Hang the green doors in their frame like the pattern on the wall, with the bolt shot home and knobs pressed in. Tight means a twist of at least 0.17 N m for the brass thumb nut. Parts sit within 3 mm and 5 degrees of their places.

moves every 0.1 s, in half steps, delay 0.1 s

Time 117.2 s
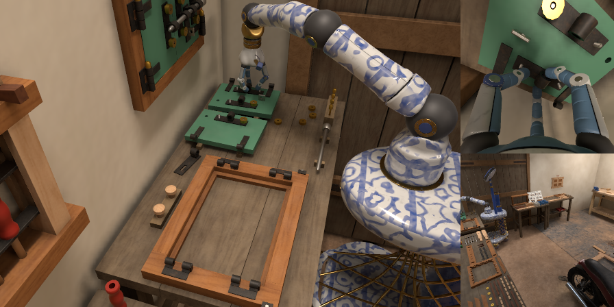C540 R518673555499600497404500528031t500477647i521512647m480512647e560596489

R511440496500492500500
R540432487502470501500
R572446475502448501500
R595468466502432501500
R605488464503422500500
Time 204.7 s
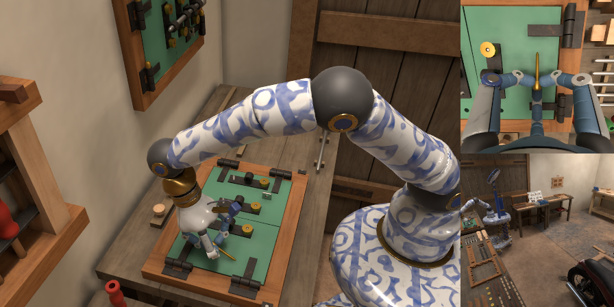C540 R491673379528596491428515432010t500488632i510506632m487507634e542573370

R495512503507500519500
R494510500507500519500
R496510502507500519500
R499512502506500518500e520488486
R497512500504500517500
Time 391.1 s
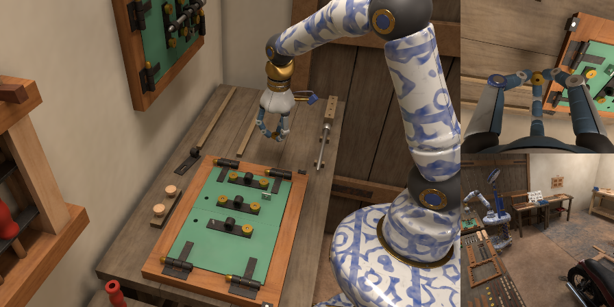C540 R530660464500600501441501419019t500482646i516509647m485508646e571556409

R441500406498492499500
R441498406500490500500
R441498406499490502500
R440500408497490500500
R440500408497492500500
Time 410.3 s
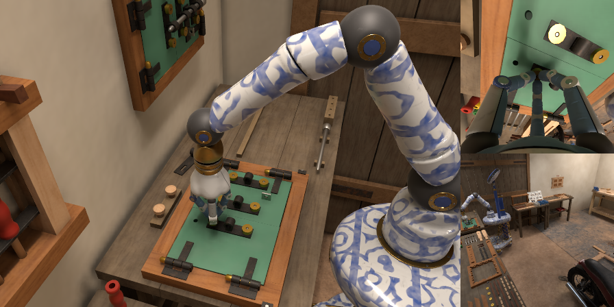C540 R489670401500600500593500463007t500488646i510506647m490506647e556562396

hold
R502508501
R500514500500508500500
R500512500501550498500
R500510500501596498500
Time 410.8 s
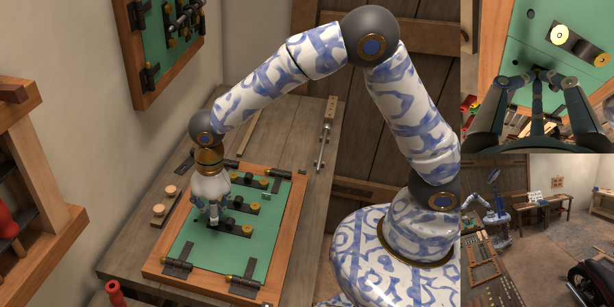C540 R489671401500600500592500461007t500488646i510505646m490506646e555562396

R500510500500618500500
R499510502500622500500i500502501
R499510502501622498500m499499501
R499510502501624498500e490506465
R499510502503624500500i499503501
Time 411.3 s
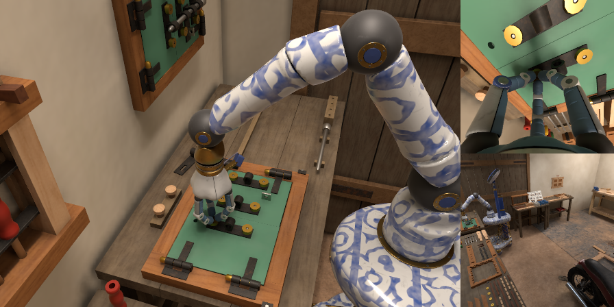C540 R489671401500600500507500400007t500488646i510505646m491507646e554562389

R499510502503624500500
R499510502501622498500
R499510502501622498500
R499510502501624498500m497498502
R500510503503624500500e490510465
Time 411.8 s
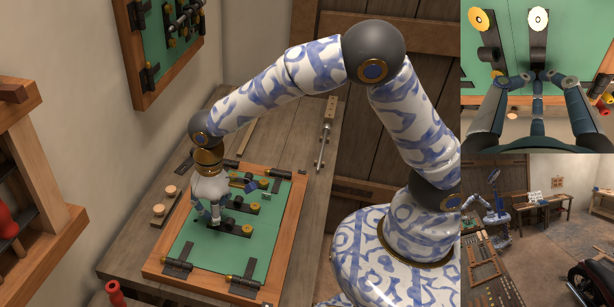C540 R489671401500600500420500440007t500488646i510505646m491506646e553563383

R500510503503624500500i499504502e490510462
R502510501501622498500e489512464
R502510501500622500500m495500502e489514464
R500510503501624498500
R502510501501624498500
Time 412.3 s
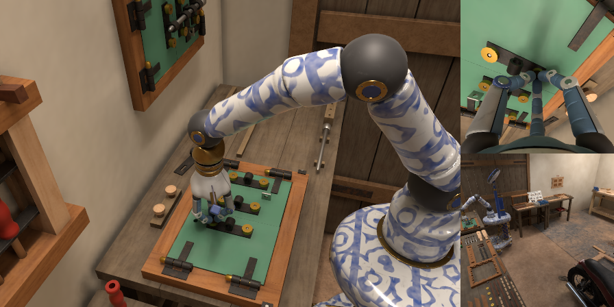C540 R489671401500600500411500546005t500488646i509505646m492505646e552565374

R502510501501624498500m495501502
R502510501501622498500i501505502
R502510501501622498500t500500501i502506502m495502502
R502510501501624498500e487526457
R502510501501624498500t500500501e486528456
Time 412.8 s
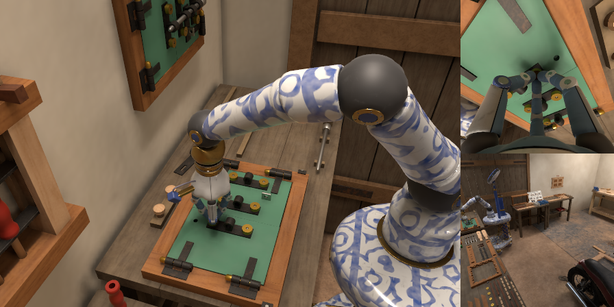C540 R489671401500600500502500600005t500488646i508504646m491504646e550568365

R502510501501622498500i503506502m495502502e486530458
R500510503503622500500m495502502e487532460
R502510501503624500500i504505502m495503502e487534460
R502508501500616500500m496503502e487532463
R502502501500574500500
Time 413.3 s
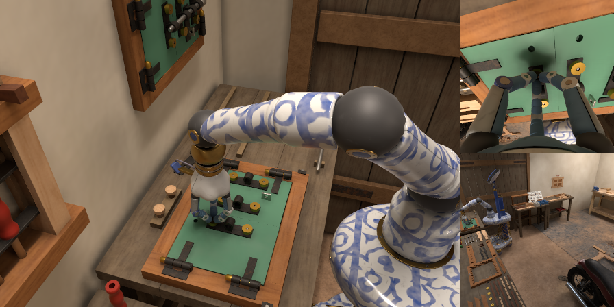C540 R489671401500600500591500542006t500490646i508507646m489505646e547575355

R500494503501520498500t500498501i505503502
R500494500501456498500i504501501
R500496500500408500500i500497499m500501500
R500498500500384500500i498496499m503499499
R500498500500380500500t500500499m504499499
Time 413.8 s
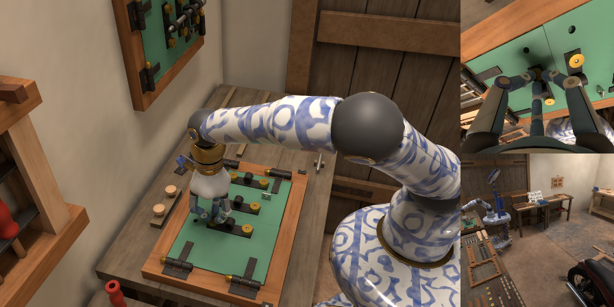C540 R489671401500600500590500544013t500488647i512509648m486507648e547575355

R500498500500378500500i498498499
R500500500498378499500m502499499e508480533
R500500500498380499500
R500500500497380500500
R501500498497378500500
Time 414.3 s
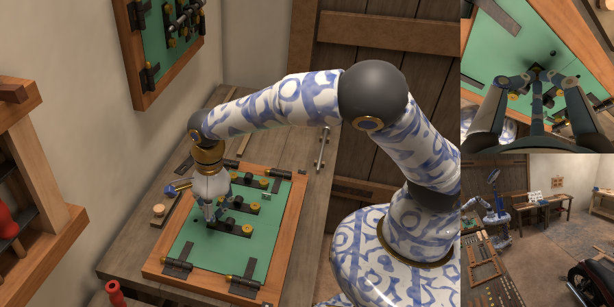C540 R489671401501600500500500600007t500488646i510506647m490506647e550568365

R500500500500378500500
R500500500500380500500e506488529
R500498500498380499500
R500500500498380499500
R500500500499380502500
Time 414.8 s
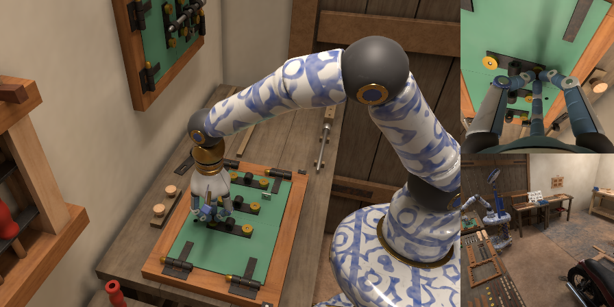C540 R489671401501600500410500544007t500488646i510506646m490506647e552564374

R500500500499378502500
R500498500498378499500e505496525
R500500500498380499500
R501500498500380500500
R502500501500380500500
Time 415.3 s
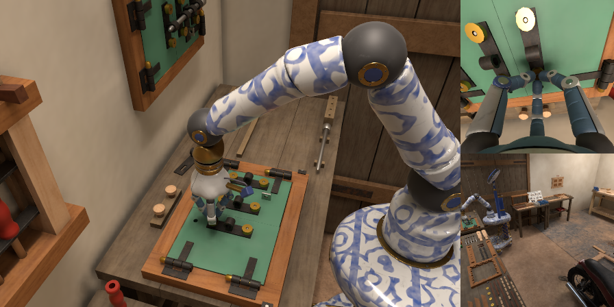C540 R489671401500600500428500431007t500488646i510506646m490506647e554562384

R500500500500380500500
R498500499498378499500
R500500500498378499500e502498523
R500500500499380502500
R500500500499380502500
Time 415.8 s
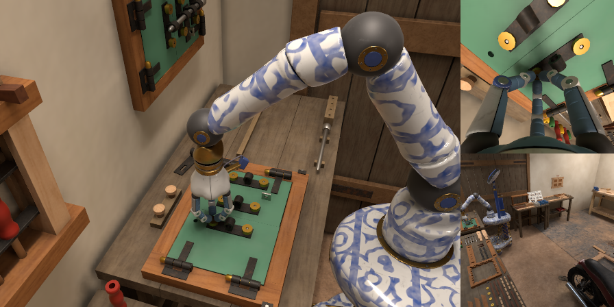C540 R489671401501600500520500402007t500488646i510506646m490506647e555562390

R500500500500378500500
R500500500498386499500
R500500500498430499500
R502498501499474502500
hold
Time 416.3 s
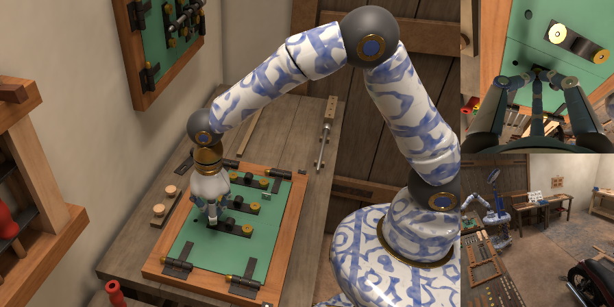C540 R489671402501600500592499461007t500488646i510506646m490506647e555562396

hold
R500510500
R500516500500508500500
R500512500501550498500e492504482
R500510500501596498500e491504471
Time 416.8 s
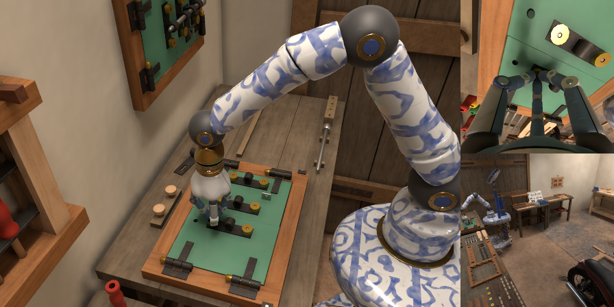C540 R489671401500600500592500461007t500488646i510505646m490506646e555562396

R500510500501618498500m499500501e492502469
R499510502500622500500i500502501e492504472
R499510502500622500500
R499510502501622498500i500502502m498500502
R499510502501624498500
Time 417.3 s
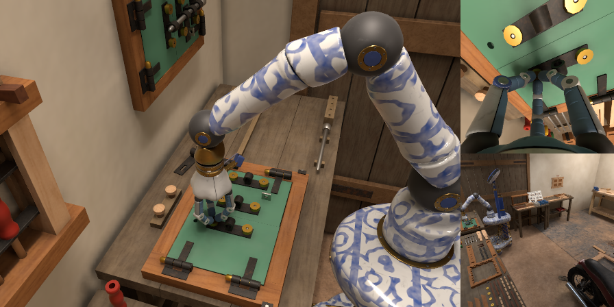C540 R489672401500600499507499400006t500488646i510505646m491506646e554562388

R499510502501624498500
R499510502503624500500m497500502
R499510502503624500500i500503501
R500510503501624498500m496500501e489510464
R500510503501622498500e487512463
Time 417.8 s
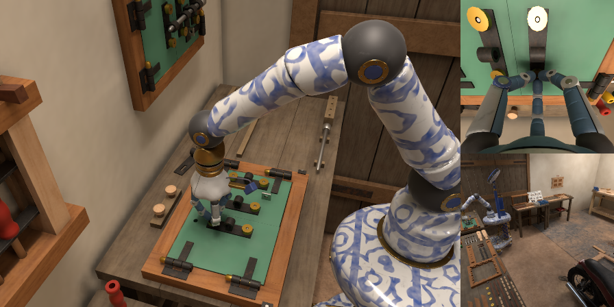C540 R489671401500600500413500450006t500488646i510505646m492506646e553563380

R499510502501622498500m495500502e489512464
R500510503501624498500m495500502e489512467
R500510503501624498500i500504502e489514464
R500510503503624500500
R502510504503622500500
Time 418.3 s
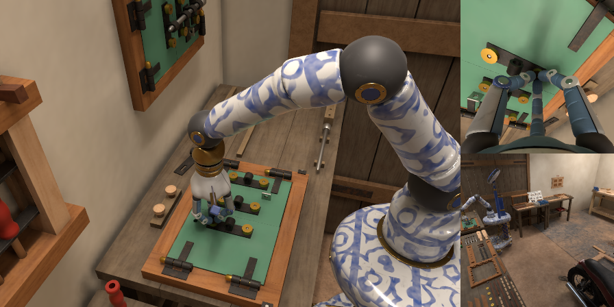C540 R489672401500600499411500546006t500488646i510505646m491505646e551565373

R502510504501622498500m495501502
R503510503501624498500i501506503m495501503
R503510503501624498500e487526457
R503510503500624500500t500501500m495502503e486528456
R502510501500624500500i501507503m494503503
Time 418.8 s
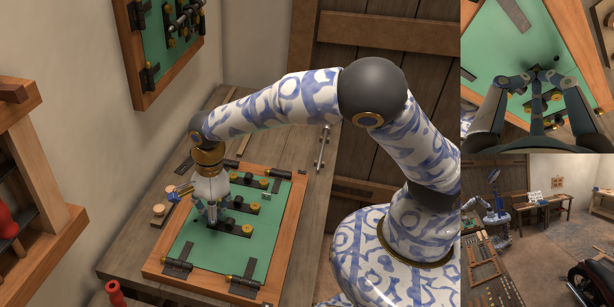C540 R489672401500600500502500600006t500488646i509504646m491504646e549569364

R502510501501622498500i502508502
R502510501501622498500
R502510501500624500500i503508502
R500508500500616500500t500501500m495504502e486536464
R500502500500574500500i504505502
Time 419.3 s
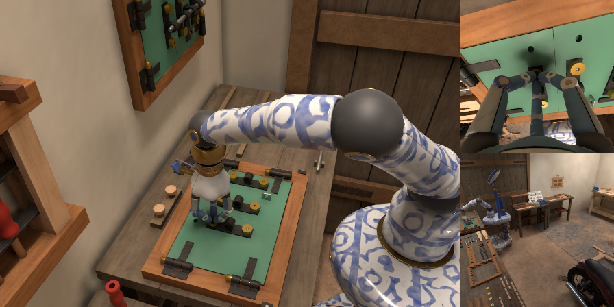C540 R489672401500600500591500542006t500488647i508507646m490505647e547576355

R500494500500520500500i505504502
R501494498500456500500t500499500i505503502m496502502
R500496500500406500500i500497500m500500501
R500498500500384500500i498495499m503498499
R500498500500380500500m504498498e509474532
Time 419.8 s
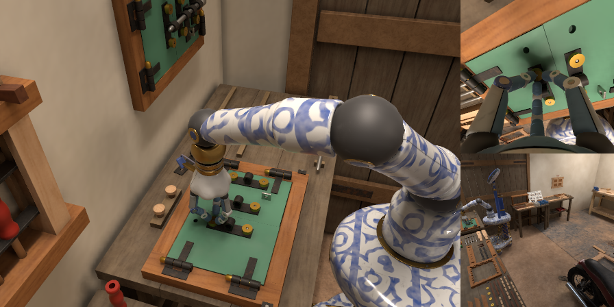C540 R489671401500600500590500544013t500488647i512510648m486508649e547575355

R500500500500378500500m503498498
R500500500498378499500m502499499
R500500500498380499500i500499499
R500500500500380500500
R500500500499380502500e509482532
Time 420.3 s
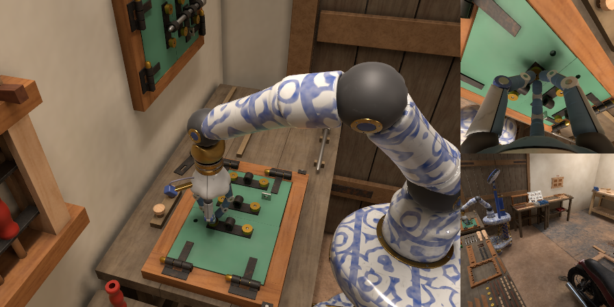C540 R489671401501600500500500600008t500488647i510506647m490506647e550569364

R500498500497378500500
R500500500498378499500
R500500500500380500500
R500500500500380500500
R500498500498380499500
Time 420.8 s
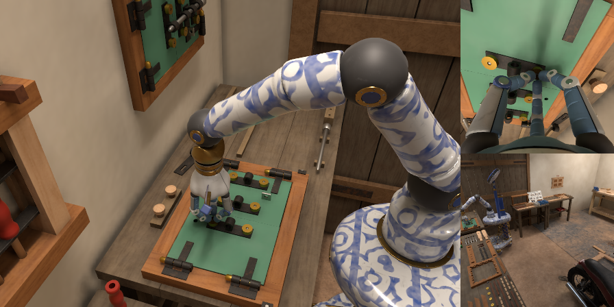C540 R489671401500600500406500534007t500488646i510505646m490506647e552564375

R500500500498380499500e505494528
R500500500497378500500
R501500498499378502500
R502500501500380500500
R500500500500380500500
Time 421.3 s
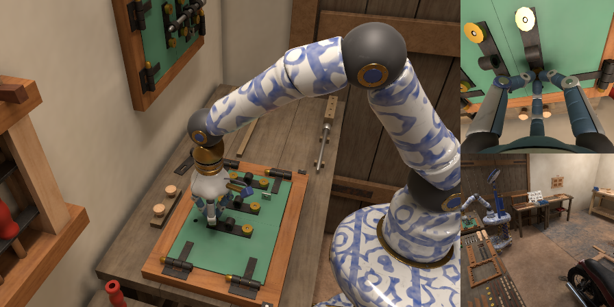C540 R489671401500600500421500439007t500488646i510505646m490506647e554562382

R498498499498378499500e503498521
R500498500498378499500
R500500500500380500500
R500500500499380502500
R501500498499380502500
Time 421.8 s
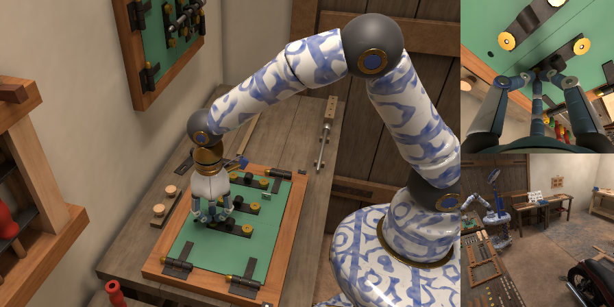C540 R489671401500600500530500405007t500488646i510505646m490506647e555562390

R500500500500378500500
R500500500498386499500
R500500500498428499500
Re501498498
hold
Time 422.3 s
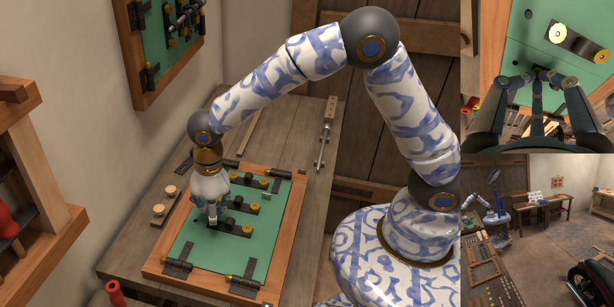C540 R489671401501600500593499463007t500488646i510505646m490506647e555562395

hold
R500508500
R500516500500508500500
R500512500500550500500
R502510501500594500500
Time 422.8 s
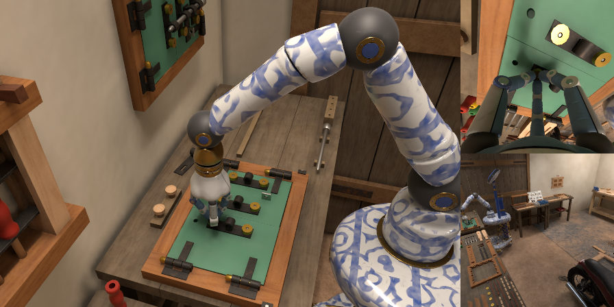C540 R489672401500600500590500457007t500488646i510505646m490506646e555562394

R500510500500616500500
R499510502501622498500i499502501
R499510502501624498500
R500510503503624500500m499500501e492504464
R500510503503624500500
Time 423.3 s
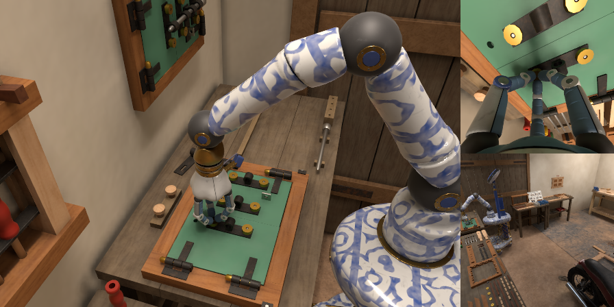C540 R489672401500600499507499400007t500488646i510505646m491506646e554562387

R499510502501624498500
R499510502501624498500i499503502m498500502
R500510503501624498500
R500510503501622498500
R500510503501622498500e490512462
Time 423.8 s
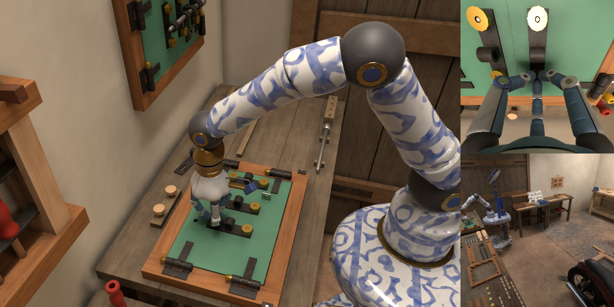C540 R489672401500600500413500450007t500488646i510505647m491506647e552563380

R500510503503624500500
R500510503503624500500i499504501
R500510503501624498500i500505501
R502510501500624500500i500506501m495498501
R503510503500624500500m494497502e489520461
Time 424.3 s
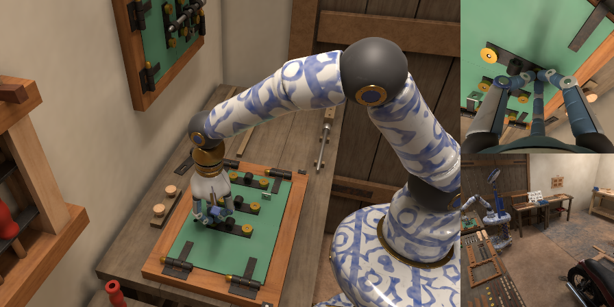C540 R489672401500600500411500546006t500488647i509503646m493508646e551565373

R503510503501624498500t500501500i501506502
R502510501501624498500i501507502m493496502
R502510501500624500500m492496503
R502508501500622500500i502507503m492496503
R503508500501624498500i503507503m491497503e484530457
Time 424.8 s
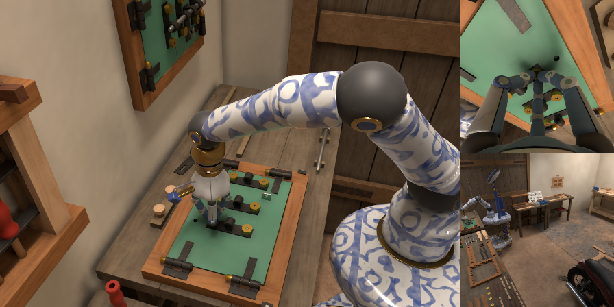C540 R489672401500600500502500600005t500488647i508505646m493506646e549570363

R501510498501624498500t500503499e484534454
R501510498500624500500e484534460
R500510500500622500500i504506503m492498503e486536464
R500508500500614500500e488534465
R498502499500574500500t500503498i503502501m490495502
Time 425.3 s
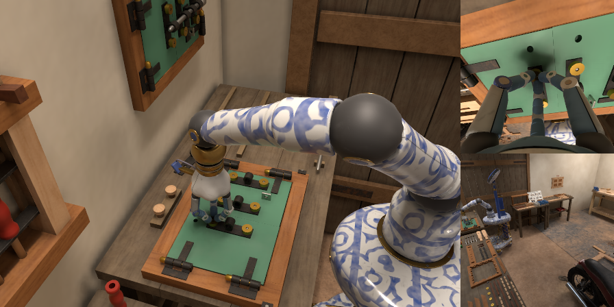C540 R489672402500600500591500542008t500487648i509508647m492507646e546577353

R498494499500530500500t500504498i500496498
Ri499495498
R500496500t500499500m499501500
Rt500498501m505503499
Ri499499500m507503499
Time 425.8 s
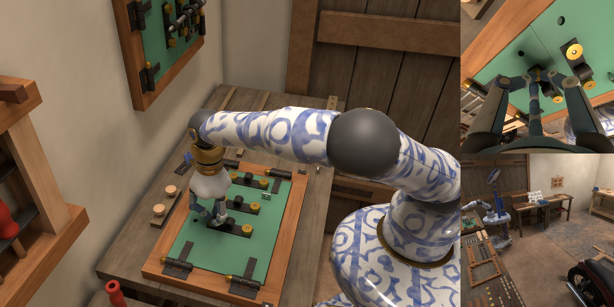C540 R489671401500600500599500511010t500490646i511507647m483503648e545579350

R500494500t500496501i502501500m503504499
R496472505500490500500t500491500i507504500m495505499
R488452511500478500500t500486500i512507500m489507500
R478462523500456500500m490506500
R466484534500434500500
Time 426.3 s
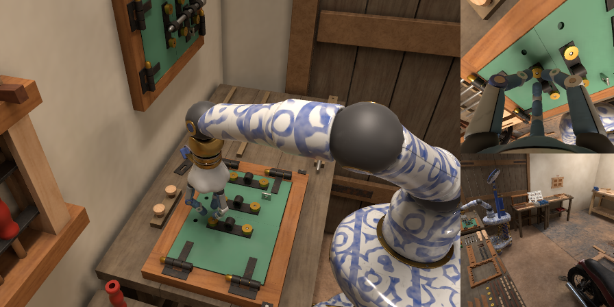C540 R488666402500600500598500518022t500481647i516509647m484509647e546577352

R460496537500422500500
R462500538500420500500
R462500538499420502500e472512547
R460500540499422502500
R459500538499422502500
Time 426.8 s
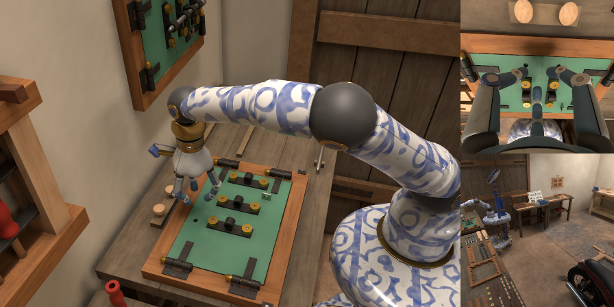C540 R477663413501600500559500581036t500474647i523513647m477513647e539579367

R462500538500422500500
R462500538500420500500
R460500537499420502500
R460500540499422502500
R462504538499424502500
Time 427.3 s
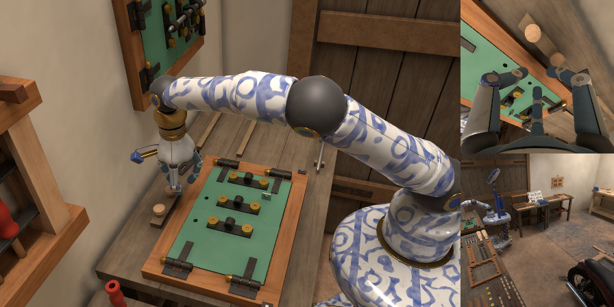C540 R468663422501600500498500600036t500474647i523513647m477513647e534582379

R467514532499434502500
R476524524499448502500
R485528514502470501500e485524511
R493526505502488501500
R500518500
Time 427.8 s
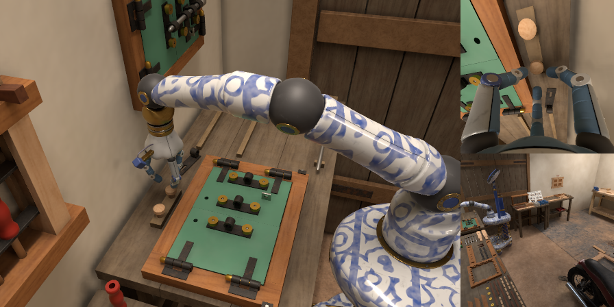C540 R460668430501600500448500585036t500474647i523513647m477513647e529590389

hold
hold
hold
hold
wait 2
R500514497
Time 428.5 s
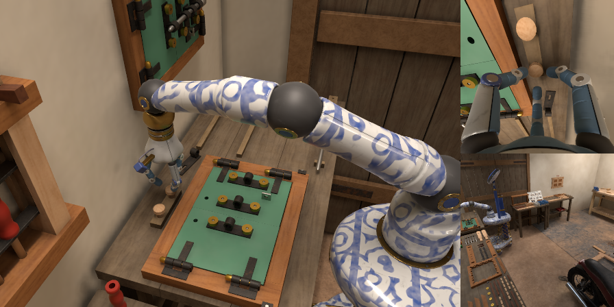C540 R460670430500600500447500585036t500474647i523513647m477513647e528591389

R501528496
R502530494
R502522494
hold
R500504500
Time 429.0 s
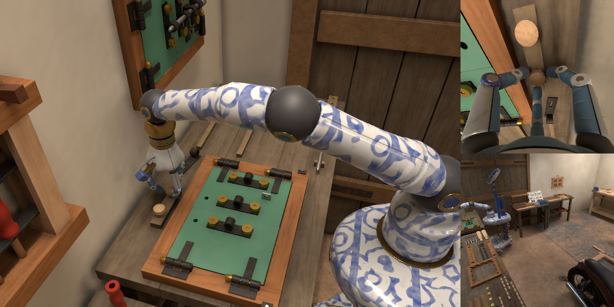C540 R460676429500600500447500585036t500474647i523513647m477513647e527592388

hold
hold
Rt500503500i497498500m503498500
Rt500505500i495497500m505497500
Rt500505500i495497500
Rt500505500i495497500m505497500
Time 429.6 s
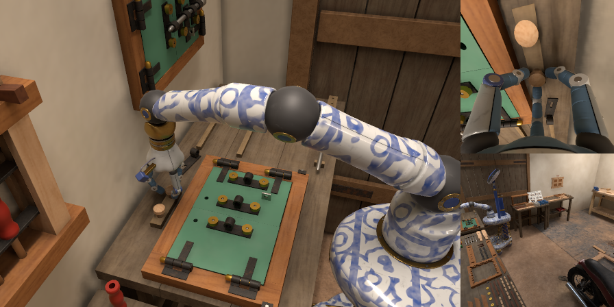C540 R460676429500600500447500585028t500478647i519511647m481511647e527592388

Rt500505500i495497500m505497500
Rt500502499i496498498m503498498
Rt500506497i491495495m508495496
Rt500510495i486492492m513493493
Rt500511494i486492492m514492492
Rt500511495
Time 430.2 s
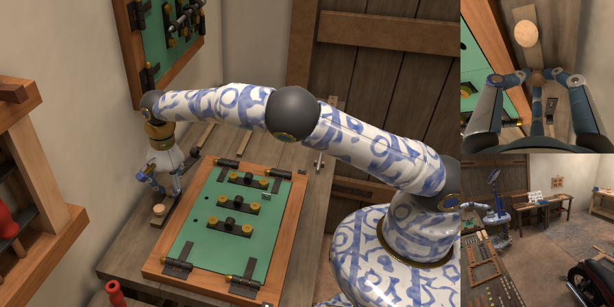C540 R460676429500600500447500585023t500480647i517510647m483510647e527592388

hold
Rt500510496m513493493
hold
R500496500
R500482500
